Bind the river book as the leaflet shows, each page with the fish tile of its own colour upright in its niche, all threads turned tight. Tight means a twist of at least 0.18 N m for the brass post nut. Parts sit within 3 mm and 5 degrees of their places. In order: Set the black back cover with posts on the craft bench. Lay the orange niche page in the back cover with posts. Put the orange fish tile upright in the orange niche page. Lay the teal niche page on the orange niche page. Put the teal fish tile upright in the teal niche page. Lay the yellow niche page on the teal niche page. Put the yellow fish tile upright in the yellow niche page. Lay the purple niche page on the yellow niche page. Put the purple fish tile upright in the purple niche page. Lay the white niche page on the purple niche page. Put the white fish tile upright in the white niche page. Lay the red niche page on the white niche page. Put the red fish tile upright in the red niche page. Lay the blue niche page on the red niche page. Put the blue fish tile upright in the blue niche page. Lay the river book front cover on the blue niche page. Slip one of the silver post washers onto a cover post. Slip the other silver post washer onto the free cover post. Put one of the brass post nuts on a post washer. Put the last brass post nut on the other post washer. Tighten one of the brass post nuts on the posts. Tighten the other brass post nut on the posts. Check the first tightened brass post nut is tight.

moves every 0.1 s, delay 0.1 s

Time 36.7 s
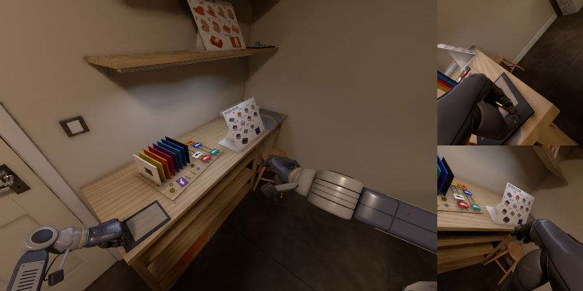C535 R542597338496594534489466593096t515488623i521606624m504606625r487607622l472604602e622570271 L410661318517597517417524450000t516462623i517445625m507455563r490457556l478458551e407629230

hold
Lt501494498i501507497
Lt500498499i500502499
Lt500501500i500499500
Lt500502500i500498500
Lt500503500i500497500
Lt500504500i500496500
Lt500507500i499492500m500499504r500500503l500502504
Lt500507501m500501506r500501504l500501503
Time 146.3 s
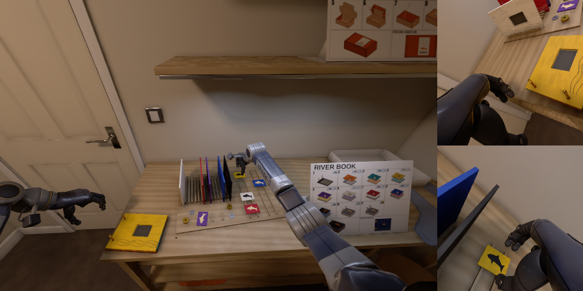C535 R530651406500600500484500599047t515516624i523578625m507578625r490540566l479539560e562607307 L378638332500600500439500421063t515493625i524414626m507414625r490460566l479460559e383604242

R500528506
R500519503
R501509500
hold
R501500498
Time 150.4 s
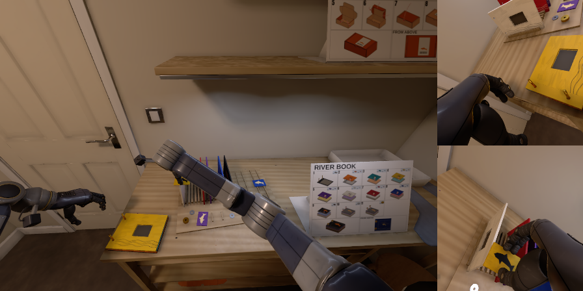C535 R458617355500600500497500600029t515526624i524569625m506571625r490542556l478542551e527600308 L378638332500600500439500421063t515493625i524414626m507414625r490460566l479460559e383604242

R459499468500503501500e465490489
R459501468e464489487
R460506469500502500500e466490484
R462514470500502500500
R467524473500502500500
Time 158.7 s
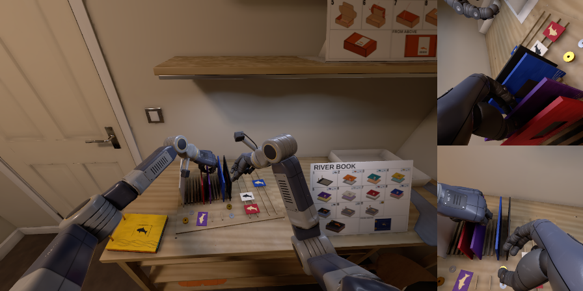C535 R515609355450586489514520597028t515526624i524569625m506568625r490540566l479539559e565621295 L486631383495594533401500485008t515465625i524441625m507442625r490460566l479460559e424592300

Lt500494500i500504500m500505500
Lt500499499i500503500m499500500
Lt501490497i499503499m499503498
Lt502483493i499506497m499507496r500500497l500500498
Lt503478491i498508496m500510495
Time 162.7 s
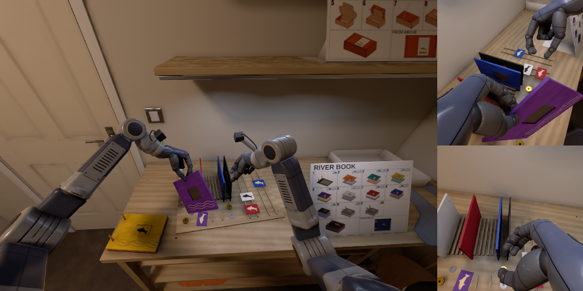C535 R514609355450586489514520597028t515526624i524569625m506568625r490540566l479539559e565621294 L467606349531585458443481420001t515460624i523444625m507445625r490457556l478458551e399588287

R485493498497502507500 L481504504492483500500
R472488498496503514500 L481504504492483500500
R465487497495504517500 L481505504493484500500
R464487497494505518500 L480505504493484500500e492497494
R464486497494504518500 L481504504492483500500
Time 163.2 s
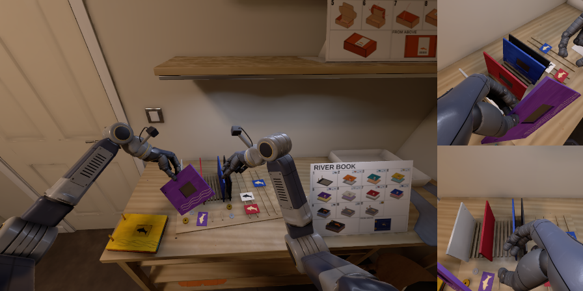C535 R501604354433573486514530594028t515526624i524569625m506568625r490540566l479539559e558621296 L457609352545579458471469409001t515460624i523444625m506445625r490457556l478458551e395588282

R468487497495504516500 L482503504493484501500
R481492498497503510500 L490502502496491501500
R495497498499501504500 L497500499499497500500
R501499499 Lt501482493m500508496
L502498499500500500500
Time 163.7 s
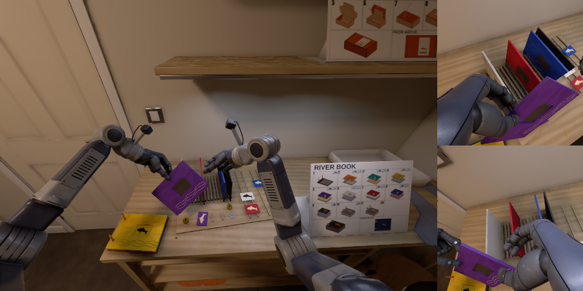C535 R490599354420558486512539591028t515526624i524569625m506568626r490540566l479539559e553622295 L451610354553576461488461409001t515460624i523444625m506445625r490457556l478458551e393588281

hold
L501499499
hold
L502500499
hold
hold
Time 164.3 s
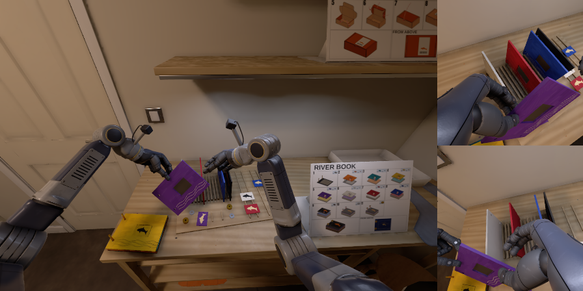C535 R490599354420558486512539591028t515526624i524569625m506568625r490540566l479539559e553622296 L451610354553576461488461409001t515460624i523444625m507445625r490457556l478458551e394588281

hold
R489513498500499505500m500499500
R478525498501499509500t501507499i500496499m500496499r500500499l500500499
R477524497501499508500t500502500i500497500m500496500r499500500l501500500
R482515496t500505499m500497499r500500499
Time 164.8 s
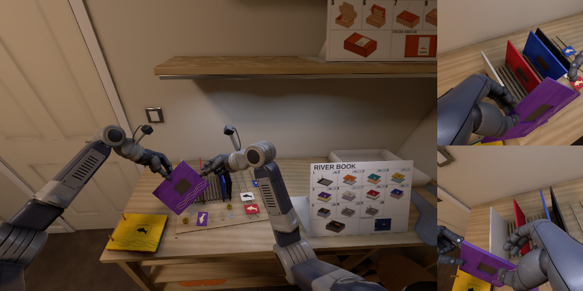C535 R483606353416551485507539592023t515528624i524567625m506566625r490540566l479539559e551627288 L451610354553576461488461409001t515460624i523444625m507445625r490457556l478458551e393588281

R491507497500500501500t501513497i499494499m500493498r500500498l500500498
Rt500501500i500499500m500498500r500500501l500500501
Rt501507499i499495499m500495499r500500499l500500499
Rt499496502i500501501m500501501r500500501l500500501
Rt500506499i500496499m500497499r500500498l500500499
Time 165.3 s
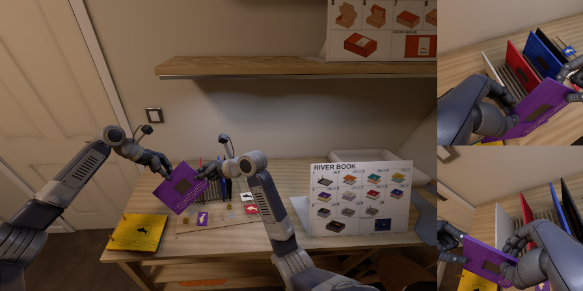C535 R480609353415550485506539592010t516536623i523562625m506560624r490540565l479539559e551628287 L451610354553576461488461409001t515460624i523444625m507445625r490457556l478458551e393588281

Rt499499502i501498501m500497501r500500501l500500501
Rt500501501i501497500
Rt500500501i500498501m500497501
Rt500503500i500495500m500496500
Rt500504500m500495500
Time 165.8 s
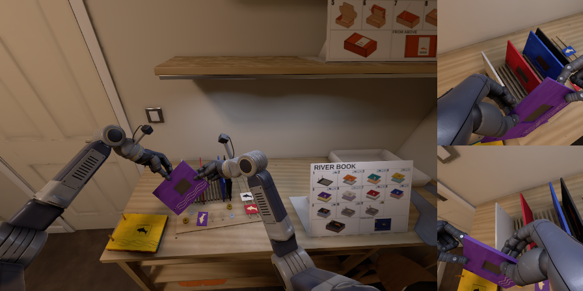C535 R480609353415550485506539592006t515537624i524558626m506556625r490540566l478539559e551628287 L451610354553576461488461409001t515460624i523444625m507445625r490457556l478458551e394588281

Rt500500501i500495500m499500500
Rt500499500i500495500m500501500
Rt500502499i500497500m500498499
Rt501513496i499496498m500493498r500500499l501500499
Rt502523491i497492496m499489495r500500497l501500497
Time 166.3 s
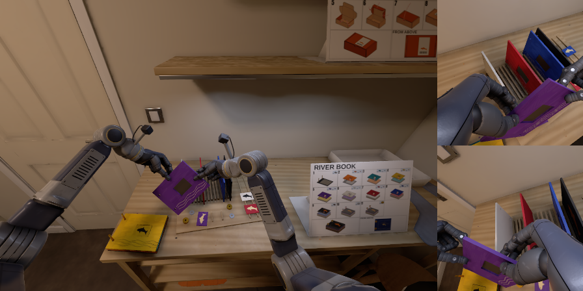C535 R480609353415550485506539592003t515536625i524554626m506554625r490540566l479539559e551628287 L451610354553576461488461409001t515460624i523444625m507445625r490457556l478458551e394588281

Rt503528488i497489495m499488494
Rr500500497 Lt500482494i498510496m499508497
Rt503525489i498488495m499488493r500500497l501500497
hold
Rr500500497
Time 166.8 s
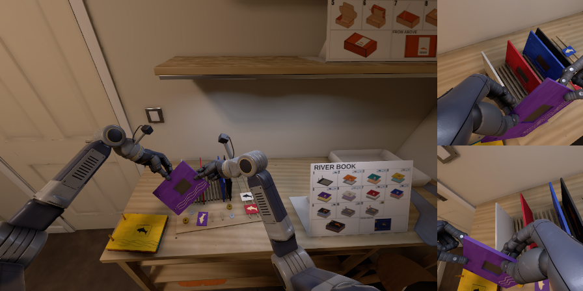C535 R480609353415550485506539592000t515539624i525554625m506554625r490540561l479539555e551628287 L451610354553576461488461409001t514460625i523444625m506445625r490457556l478458551e394588281

Rr500500497l500500498
hold
hold
R501499499r500501498l500501499
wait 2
Rr499501499l500501499 Lt500491497i499505498m500504498
Lt500501500i500501500m500501500
Lt500502500i500498500m500498500
Rr500502499l500501499 Lt500502500i500497500m500497500
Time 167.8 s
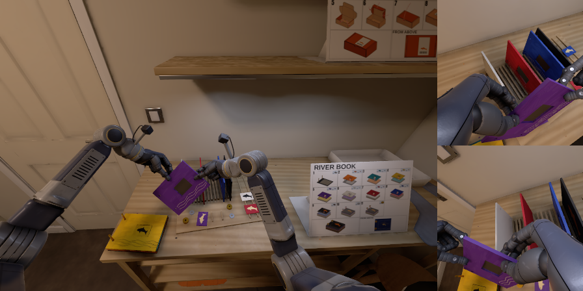C535 R480609353415550485506539592000t515539624i525554625m506554625r490541557l478541551e551628287 L451610354553576461488461409004t514463625i523443626m507444626r490457556l478458551e394588281

Lt500503500i500496500m500496500
Lt500507500i500493500m500493500r500501502l500501501
Lt500506499i500496500m500496500r500503503l501503503
Lr500502506l500501504
Lt501501499r500501504l500501503
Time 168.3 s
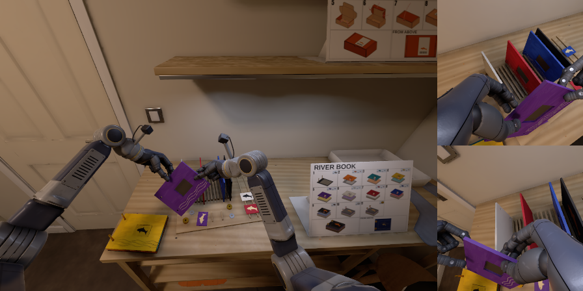C535 R480609353415550485506539592000t515538624i525554625m506554625r490543556l478542551e551628287 L451610354553575461488461409017t514469624i523437625m507438625r490460559l478460553e394588281

Lr500500503l500499504
L491495499501501501500t501508500i500493500m500492500r500500502l501501504
L473489500504504503500t500516500i500484500m500484500r500500502l501501504
R498498496497502503500 L459490497507507504500t500522500i500480500m500480500r500500502
R494496492491506506500 L452499490509509506500i500483500m500483500r500500502e485497483
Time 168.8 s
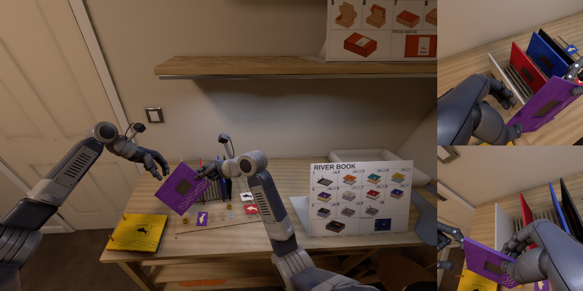C535 R479609352414548485507541591000t515538624i525554625m506554625r490543556l478542551e550628287 L440607354548579462485466407044t515483624i523423626m507423626r490460564l479461559e391586278

R491495489487508508500 L450506485510511507500r500500502e483501476
R490494488487509509500 L450507483511511507500r500500502e485504476
R489494488486509509500 L450508483511511508500e487505476
R490493489486509509500 L450508484511511508500e488503477
R489494489486509509500 L451508484510511507500
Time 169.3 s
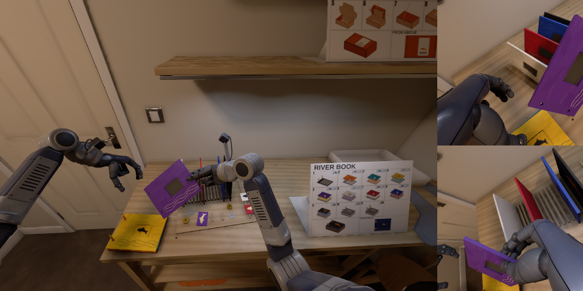C535 R473605347405531490513564576000t515538624i525554625m506554625r490543556l478542551e547629285 L412612346529592472469481407064t515492624i523414626m507414625r490460566l479461559e383588264

R489496489486508509500 L451508483510511507500
R489497488487508510500 L451507483511511508500
R488499487487509510500 L451508483511511508500e493501481
R487502487486509509500t504525489i496488494m499488494 L451508483510512508500
R487506487486509509500 L450508483510512508500
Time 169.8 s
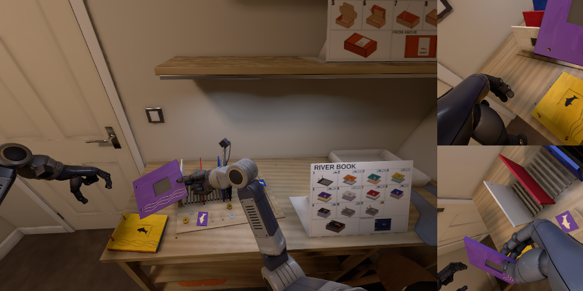C535 R466604341401513501511584554000t515538624i524554625m506554625r490543556l478542551e543632281 L383617338511598487451494413064t515492624i523414626m507414625r490460566l479461559e379590253

R486513486487509509500 L460517484510510507500
R484522484487509509500 L477531485510509507500
R482531482486509509500 L499539488507507505500e507525481
R481539481486508509500 L521541493503504503500e510527484
R481545481487508509500 L526531497
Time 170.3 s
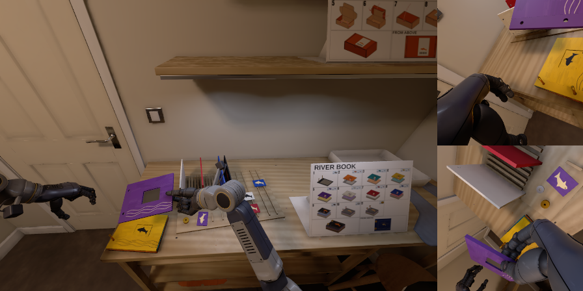C535 R456618334401499516503596528001t515538624i523554625m507553625r490543556l478542551e544638267 L375634332500600500439500420064t515492624i523414626m507414625r490460566l479461559e382601243

R481546481487509509500 L515514499
R480546481487509509500 L504502499
R479547480488508509500
R484536484490506507500
R494516492
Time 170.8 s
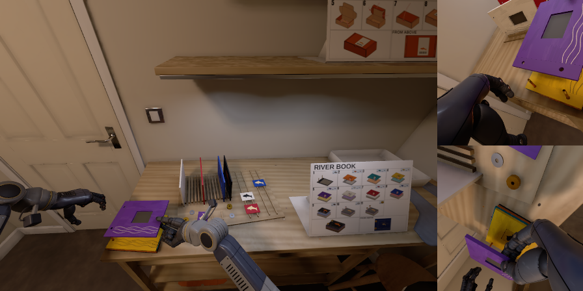C535 R445642325406489533491599506001t515538624i523554625m507553625r490543556l478542551e548641253 L378638332500600500439500421064t515492624i523414626m507414625r490460566l479461559e383604242

hold
hold
hold
hold
R500498500t503526489i498489496
